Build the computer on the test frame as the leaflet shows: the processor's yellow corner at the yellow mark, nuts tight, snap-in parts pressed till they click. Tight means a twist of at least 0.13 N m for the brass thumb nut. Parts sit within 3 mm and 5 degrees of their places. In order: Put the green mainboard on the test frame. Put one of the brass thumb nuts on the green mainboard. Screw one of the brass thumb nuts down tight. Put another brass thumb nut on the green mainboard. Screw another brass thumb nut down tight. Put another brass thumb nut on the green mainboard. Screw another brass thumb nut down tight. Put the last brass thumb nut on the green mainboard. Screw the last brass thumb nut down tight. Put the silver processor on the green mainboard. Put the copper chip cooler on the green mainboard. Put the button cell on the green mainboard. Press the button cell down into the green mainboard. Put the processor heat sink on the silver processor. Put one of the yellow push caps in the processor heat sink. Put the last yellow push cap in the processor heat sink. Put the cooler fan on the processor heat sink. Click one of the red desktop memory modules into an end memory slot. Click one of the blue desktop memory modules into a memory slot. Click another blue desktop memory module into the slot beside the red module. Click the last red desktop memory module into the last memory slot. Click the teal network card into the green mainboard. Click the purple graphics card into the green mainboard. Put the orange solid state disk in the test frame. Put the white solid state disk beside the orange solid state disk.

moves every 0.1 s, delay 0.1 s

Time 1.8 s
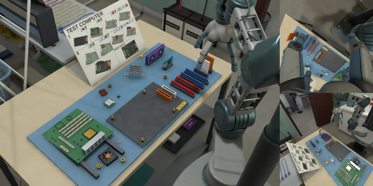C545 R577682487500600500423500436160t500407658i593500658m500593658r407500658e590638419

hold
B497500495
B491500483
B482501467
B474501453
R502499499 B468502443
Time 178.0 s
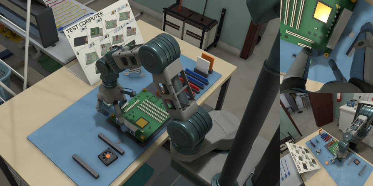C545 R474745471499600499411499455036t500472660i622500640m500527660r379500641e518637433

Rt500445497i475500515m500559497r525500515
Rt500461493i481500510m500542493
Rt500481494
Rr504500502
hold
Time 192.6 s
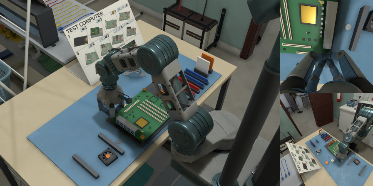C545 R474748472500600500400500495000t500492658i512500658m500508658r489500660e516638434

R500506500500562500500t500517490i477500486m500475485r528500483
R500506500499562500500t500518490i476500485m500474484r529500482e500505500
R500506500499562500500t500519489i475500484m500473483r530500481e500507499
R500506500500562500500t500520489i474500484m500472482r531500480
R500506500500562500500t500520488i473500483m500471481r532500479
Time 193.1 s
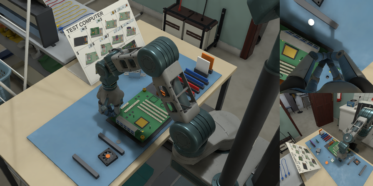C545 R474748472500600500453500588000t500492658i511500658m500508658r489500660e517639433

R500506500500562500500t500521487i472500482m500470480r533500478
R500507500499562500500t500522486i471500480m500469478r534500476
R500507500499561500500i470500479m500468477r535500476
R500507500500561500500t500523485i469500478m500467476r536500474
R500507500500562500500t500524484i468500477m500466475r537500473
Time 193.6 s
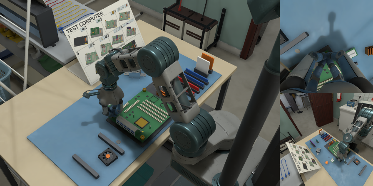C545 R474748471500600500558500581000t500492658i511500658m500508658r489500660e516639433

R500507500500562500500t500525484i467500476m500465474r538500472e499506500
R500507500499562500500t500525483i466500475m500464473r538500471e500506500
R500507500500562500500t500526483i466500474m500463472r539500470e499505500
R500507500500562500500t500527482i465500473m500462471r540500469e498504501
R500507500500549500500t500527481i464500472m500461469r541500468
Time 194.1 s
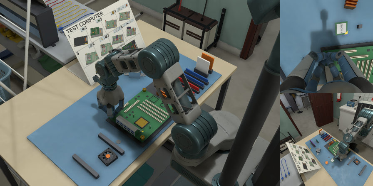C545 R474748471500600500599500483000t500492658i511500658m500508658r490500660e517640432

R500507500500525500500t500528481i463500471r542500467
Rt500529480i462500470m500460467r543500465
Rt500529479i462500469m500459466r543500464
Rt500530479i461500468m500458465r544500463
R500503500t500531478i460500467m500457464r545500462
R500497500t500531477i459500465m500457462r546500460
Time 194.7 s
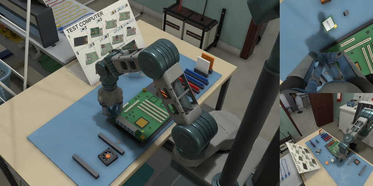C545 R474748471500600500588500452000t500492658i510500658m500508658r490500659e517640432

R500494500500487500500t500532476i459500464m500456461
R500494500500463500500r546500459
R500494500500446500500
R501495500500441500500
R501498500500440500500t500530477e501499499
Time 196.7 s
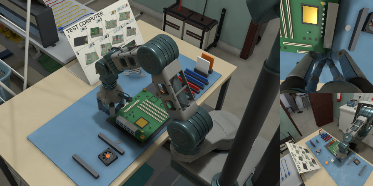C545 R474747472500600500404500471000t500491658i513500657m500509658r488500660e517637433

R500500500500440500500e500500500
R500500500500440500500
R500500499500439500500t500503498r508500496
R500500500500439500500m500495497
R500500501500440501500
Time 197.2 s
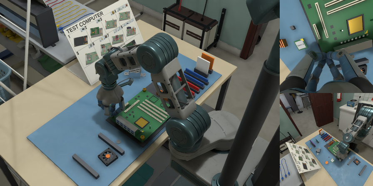C545 R474747471500600500485500401000t500491657i513500657m500509658r488500660e516637434

R501500500500440501500e500500501
R501504500500453500500
R500509500500476500500r507500496
R500510501500507500500
R500506500500537500500t500506497i491500496m500490495r512500494
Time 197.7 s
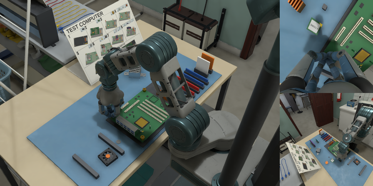C545 R474748472500600500556500417000t500491657i513500657m500509657r488500659e516637436

R500506500500555500500t500507497i489500495m500488495r514500493
R500506500500561499500t500509496i488500494m500487493r516500492
R500507500500562499500t500510496i487500494m500485493r518500492e498506498
R500507500500562499500t500511495i485500493m500484492r519500490e498506498
R500507500500562500500t500512494i484500492m500482491r520500489e499505499
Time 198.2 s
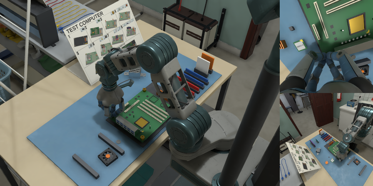C545 R474748472500600500461500408000t500492657i512500657m500509657r489500659e516637435

R500507500499562500500t500513494i483500491m500481490r522500488
R500507500499562499500t500514493i481500490m500480489r523500487
R500507500499562499500t500515492i480500489m500479488r524500486
R500508500500562499500t500516492i479500488m500477487r526500485
R500508500500562500500t500517491i478500487m500476486r527500484
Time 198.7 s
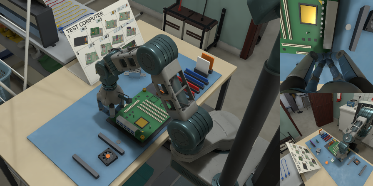C545 R474748472500600500400500495000t500492658i511500658m500508658r489500660e516638434

R500508500500562500500i477500486m500475485r528500483e499506499
R500508500499562500500t500518490i476500485m500474484r529500482
R500508500499562500500t500519489i475500484m500473483r530500481
R500508500499562500500t500520488i473500483m500472481r531500479
R500508500500562500500i473500482m500471480r532500478
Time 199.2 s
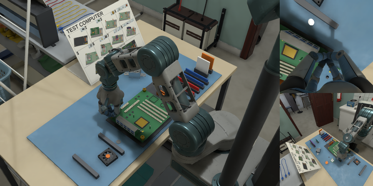C545 R474748472500600500452500588000t500492658i511500658m500508658r489500660e516639433

R500508500500562500500t500521487i472500481m500470479r533500477
R500508500499562500500t500522486i471500480m500469478r534500476e499506501
R500508500499562500500i470500479m500468477r535500475
R500508500500562500500t500523485i469500478m500467476r536500474
R500508500500562499500t500524484i468500477m500466475r537500473
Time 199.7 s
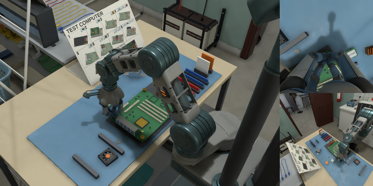C545 R474748472500600500559500581000t500492658i511500658m500508658r489500660e517640433

R500508500500562500500t500525484i467500476m500465474r538500472
R500508500500562500500t500525483i466500475m500464473r539500471
R500508500499562500500t500526483i465500474m500463472r540500470
R500508500499562500500t500527482i464500473m500463471r541500469e499506501
R500508500500549500500t500527481i464500472m500462469r541500467
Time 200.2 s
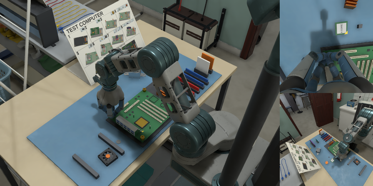C545 R474748471500600500598500483000t500492658i511500658m500508658r490500660e516640433

R500508500500525500500t500528481i463500471m500461468r542500466
Rt500529480i462500470m500460467r543500465
Rt500529479i461500469m500459466r544500464
Rt500530479i461500468m500458465r544500463
R500505500t500530477i460500466m500458463r545500461
R500498500t500531477i459500465m500457462r546500460
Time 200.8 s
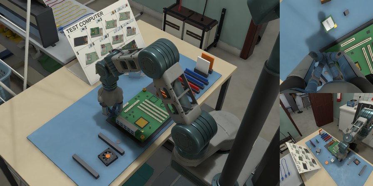C545 R474748471500600500588500452000t500492658i510500658m500508658r490500660e517640432

R500495500500487500500i459500464m500456461r547500459
R500495500501464500500
R500495500501447500500
R500496500500440500500
R500497501499439500500e501499500
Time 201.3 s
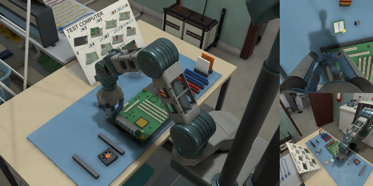C545 R474748471500600500600500495000t500492658i510500657m500508658r490500660e517640432

R501499500499439500500r546500459
R501501500500439500500
R500501500500439500500
R500501500500440500500
R500501500500440500500e500502499
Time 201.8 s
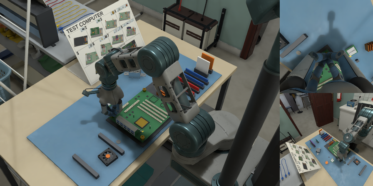C545 R474747472500600500547500588000t500493658i510500657m500507658r490500660e517639432

R501501500500440500500
R501500499500439500500t500526482i464500472m500463470r540500468
R500500501500439500500t500520487i472500480m500470478r533500476
R500500501500440500500t500514491i480500487m500479485r524500484
R500500500500440500500t500508495i489500493m500488492r515500491
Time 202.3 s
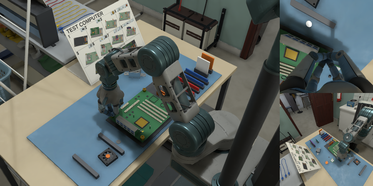C545 R474747472500600500441500581000t500493658i511500658m500507658r490500660e517638433

R500500500500439500500t500503497i496500497m500495496r508500495e499501501
R500501500500439499500i496500497r508500495
R500501499500439499500
R500500500500440500500t500504498m500494497
R500500501500440500500i495500498r508500496
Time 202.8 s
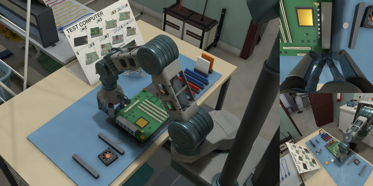C545 R474747471500600500402500482000t500491657i513500657m500509658r488500659e516638433

R500500500500439500500e500500500
R500501500500439500500
R500500499500440500500
R500500500500440500500t500503498m500495497
R500500500500439500500
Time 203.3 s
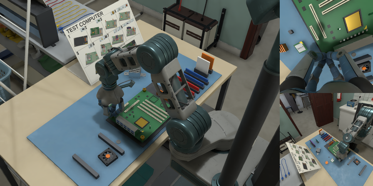C545 R474747471500600500473500404000t500491657i513500658m500509658r488500659e516637434

R500500500500439500500e500499500
R501503500500453500500i496500497
R501509500500477500500
R500510501500507500500
R500509500500537500500t500513493i480500488m500479487r524500485
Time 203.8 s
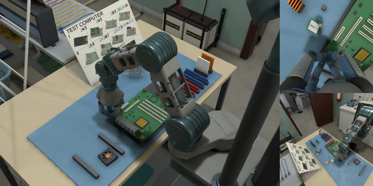C545 R474748472500600500557500418000t500492656i513500657m500509658r488500659e515637435

R500509499499555500500t500523485i465500475m500464472r539500470
R500509499499561500500t500529479i459500466m500457462r546500460
R500509500499562499500t500529480i460500467m500457463r545500461e498507499
R500508500499563499500t500499502i500500502m500502500r503500499
R500508500499562499500t500500502
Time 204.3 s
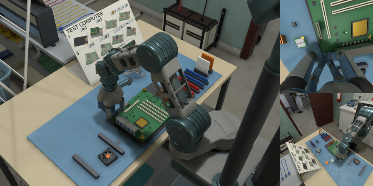C545 R474748471499600500472500404000t500494655i510500656m500508657r490500658e516637435

R500509500499562499500i498500501r504500499
R501509500500562500500i494500499r506500498
R501509500500562500500i493500499r505500498
R501510500499562500500t500503498i489500494m500491495r513500493
R500510500499562500500e498506501
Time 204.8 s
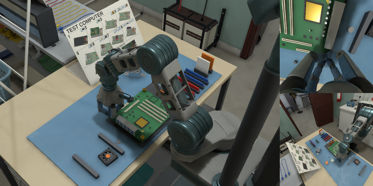C545 R474748472500600501401500484000t500494656i513500659m500512658r487500660e516638434

R500510500499562500500i489500494m500490496r514500493e498507501
R500509500499562500500t500505498i488500493m500490495r515500492e499506501
R500509500499562500500i486500493m500489495r516500492
R500509499500562500500t500506498i485500492m500488494r517500491
R500509499500562500500t500507497i484500492m500487493r518500490
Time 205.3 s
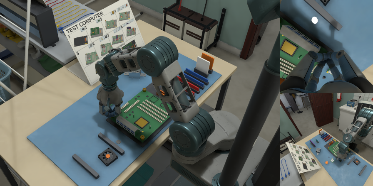C545 R474748472500600500443500582000t500494656i512500658m500510657r488500659e516639433

R500509500500562500500t500508497i483500491m500486492r520500489
R500509500500562500500t500508496i482500490m500485491r521500488
R500509500500562500500t500509495i481500489m500484490r522500487
R500509500500562500500t500510495i480500488m500483490r523500487e499505500
R500509500500562499500t500510495i479500487m500482489r524500486e499508498
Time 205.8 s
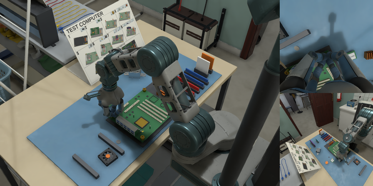C545 R474748471500600500549500587000t500494656i512500658m500509657r488500659e516639433

R500509500500562499500t500511494i478500487m500481488r525500485e498505500
R500509500500562500500t500512494i476500486m500480487r526500484e498505501
R500509500500562500500t500513493i475500485m500479486r527500483
R500509500500562499500i474500484m500478486r528500482
R500509500500549499500t500514492i473500483m500476485r529500481
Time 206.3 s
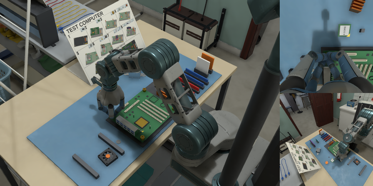C545 R474748471499600500600501494000t500494656i512500658m500509657r489500659e517641432

R500509500500525499500i472500482m500475484r530500480
Rt500515491i471500481m500474483r531500479
Rt500516490i470500480m500473481r532500478
Rt500517490i470500479r533500477
R500505500t500517489i469500478m500471479r534500476
R500499500t500518489i468500477r535500475
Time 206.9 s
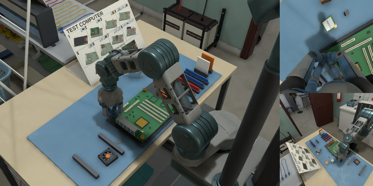C545 R474748471500600501588501452000t500494655i511500658m500509657r489500659e517641432

R500496500499487500500t500519488i467500476m500470478r536500474
R500496501500464500500t500520487i466500475m500469477r537500473
R501498500500447500500i466500474m500469476r537500472
R500500500500440500500t500521486i465500473m500468475r538500471
R500501500500439500500i464500472m500467474r539500470e500501500
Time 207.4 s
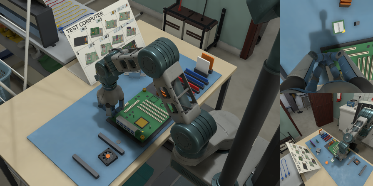C545 R474747471500600500600500496000t500494656i511500658m500508657r489500659e517639432

R500501500500439500500t500522485i463500471m500467473r540500469
R500500500500440500500t500523484i462500470m500466472r540500467
R500500501500440500500t500521486i465500473m500468475r538500471
R500500500500439500500t500515490i473500481m500476483r530500479
R500500500500439500500t500509494i481500488m500484489r521500486e500500500
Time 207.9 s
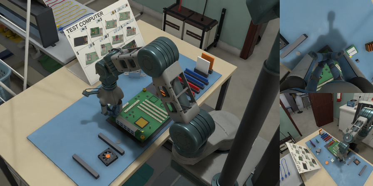C545 R474747472500600500547500588000t500494656i511500658m500508656r489500659e517639433

R500501500500440500500t500503498i490500494m500493495r512500493
R501501500500440500500t500499500i496500497m500498498r506500496
R500500500500439500500i496500497m500498498
R500500500500439500500e499501501
R500500500500440500500
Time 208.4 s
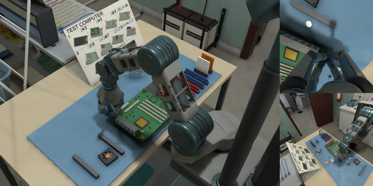C545 R474747472500600500441500581000t500492656i513500658m500510656r487500659e517638433

R500501500500440500500
R500501501500440499500r507500497
R500500500500439499500
R500500499500439500500e500500499
R500500500500440500500
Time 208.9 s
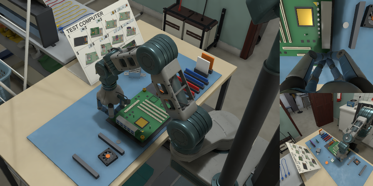C545 R474748471500600500402500482000t500492656i513500658m500510656r487500659e516638434

R500500500500440500500
R500501501500439500500i495500498m500496499
R501501501500439500500t500500499
R501500500500440500500r506500496e501500499
R500500500500440501500
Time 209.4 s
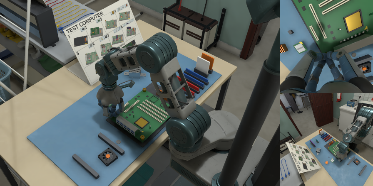C545 R474748472501600500474500404000t500492656i514500658m500510657r487500659e516637435

R500500499500440501500
R500505500500453500500
R500513500500476500500
R500514500500507500500
R500514500500537500500t500502500i491500496m500493497r510500496
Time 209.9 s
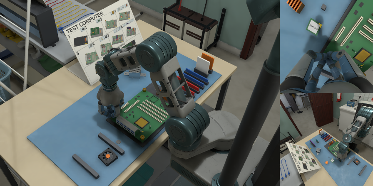C545 R474749472500600500557500418000t500492654i513500658m500510656r487500658e515637436

R500514500499555499500t500503500r511500495
R500514499499561499500e496509500
R500515499499562499500t500503500i491500495r512500495
R500515499499562499500i490500495
R500515499499562499500t500503500
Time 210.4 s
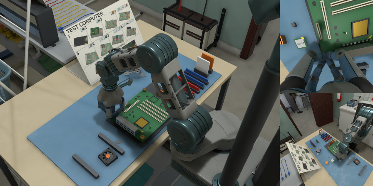C545 R474749472499600501471500404000t500493654i513500658m500510656r488500658e515638435

R499515499499562499500t500504500m500492497r513500494
R499515499499562499500i488500494m500491496r514500493
R499515499499562500500t500505499i487500494m500490495r516500492
R499515500499562500500t500506498i485500493m500488494r517500491e497509502
R499515500499562500500t500507498i484500492m500487494r518500491
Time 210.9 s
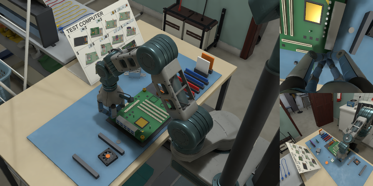C545 R474749472500600501401500484000t500493655i513500658m500510657r488500659e515638434

R499515500499562500500i483500491m500486493r520500490
R499515500499562500500t500508497i482500490m500485492r521500489
R499516500500562500500t500509496i481500489m500484491r522500488
R499516501500562500500t500510496i480500489m500483490r523500487
R499516501499562500500t500511495i479500488m500481489r524500486e497508503
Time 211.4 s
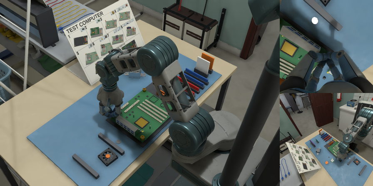C545 R474749471500600500443500582000t500494655i512500658m500510657r489500659e516639433

R500516501499562500500i478500487m500480488r525500485e497509503
R500516501500562500500t500512494i477500486m500479487r526500484e497507503
R500516501500562499500t500513493i475500485m500478486r527500483e496507503
R500516501500562499500i474500484m500477485r528500482
R501516501500562499500t500514492i474500483m500476484r529500481
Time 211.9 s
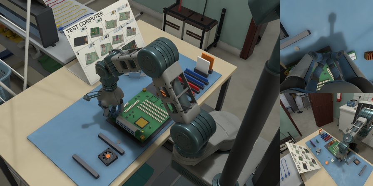C545 R474749471500600500549500587000t500494655i512500658m500510657r489500659e516640433

R501516500500563500500t500515492i473500482m500475484r530500480
R501516500500563499500i472500481m500474483r531500479
R500516500500562499500t500516491i471500480m500474482r532500478
R500516500500562499500t500516490i470500479m500473481r533500477e496509501
R500516500500549499500t500517490i469500478m500472480r534500476
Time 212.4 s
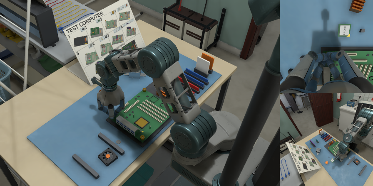C545 R474749471499600500600501494000t500495655i511500658m500509657r489500659e516640433

R500516500499526499500i468500477m500471479r535500475
Rt500518489i467500476m500470478r536500474
Rt500519488i466500475m500469477r537500473
Ri465500474m500468476r538500472
R500510500t500520487i464500473m500467475r538500471
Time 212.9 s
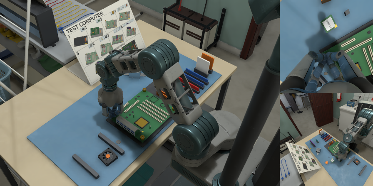C545 R474749471499600500588501453000t500495655i511500658m500509657r489500659e516641432

R500501500i464500472m500466474r539500469
R500497500500488500500t500521486i463500471m500466473r540500468
R500497501500465500500t500522485i462500470m500465472r541500467
R500499501500449500500m500466473r540500468
R500501500500443500500m500465472r541500467
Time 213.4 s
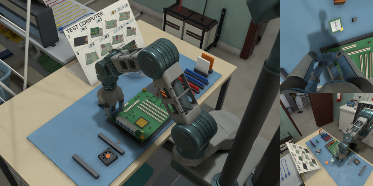C545 R474748472500600500599500484000t500495655i511500658m500508656r489500659e517640432

R500500500500441500500t500523484i461500468m500464471r542500466
R501500500500441500500i460500467m500464469r543500464e501501499
R500501500500441500500t500524483i459500466m500463468r543500463
R500501499500441500500t500522484i462500469m500465471r541500466
R500506501500454500500t500517489i469500477m500472479r534500475
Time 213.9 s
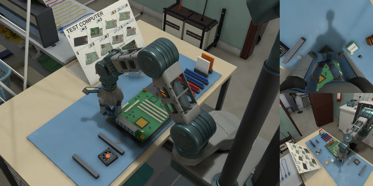C545 R474748471500600500560500580000t500495655i511500658m500508656r490500659e517640432

R500514500499478500500t500511493i477500485m500480486r525500483
R500516500500507500500t500505497i486500492m500489493r516500490
R499516500499536500500t500499500i496500497m500499499r507500496
R500516500499554500500t500502499i492500495m500496498r511500494
R500516499499559499500i490500495m500495498r512500494e497509501
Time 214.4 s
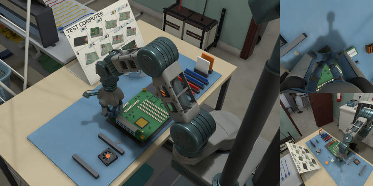C545 R474749472499600501562500578000t500493655i513500658m500508655r488500659e516640433

R500516498499560499500t500503500i490500495m500495498r512500495
R500515500500561500500m500494498
R500515500500561500500
R499515500499561499500r513500494
R499515501499548499500i489500495m500493497
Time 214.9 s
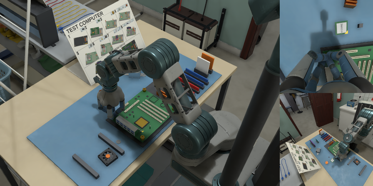C545 R474749471499600501598501482000t500495654i513500658m500510656r488500659e516640432

R500515501500525499500t500502501
hold
hold
hold
R501506501
R501496501499500499500
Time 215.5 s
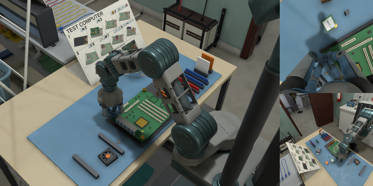C545 R474749471499600501588501452000t500496655i513500658m500510656r487500659e516640432

R499486505499490500500t500497501i494500496m500497498r508500495
R498477508500477500500t500490501i503500498m500506500r498500497
R498481511500463500500t500485502i508500499m500512501r491500498e502499501
R497491514500453500500t500486502i508500499m500512501r491500498
R497499515500449500500r493500500
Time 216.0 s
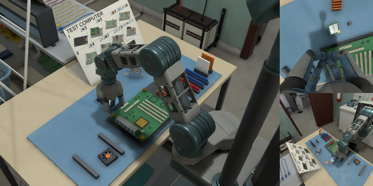C545 R473742474500600500598500482010t500485657i516500657m500515657r485500658e518639432

R496501516500449500500t500497500i503500500
R497502516500449500500
R497502515500448500500
R497502515500448500500
R497502516500449500500
